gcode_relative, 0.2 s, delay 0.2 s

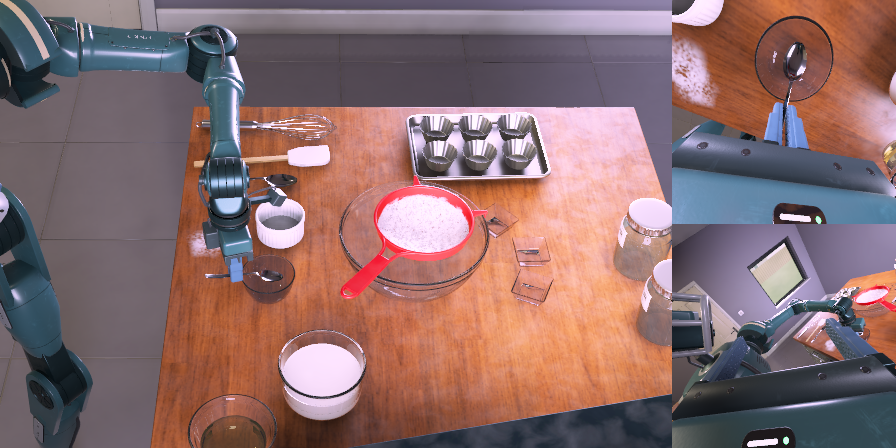R 382 -78 491, -26 96 -7, 91 22 -35, 110. L 466 303 72, 2 0 -100, 87 -49 2, 6. Camera 1490 -530 1442, -50 52 -69, 72 70 1

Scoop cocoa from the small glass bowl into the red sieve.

T2 G91 G1 X-2.4 Y-4.8 Z2.8 A6.1 B-3.5 C0.0 S0.0
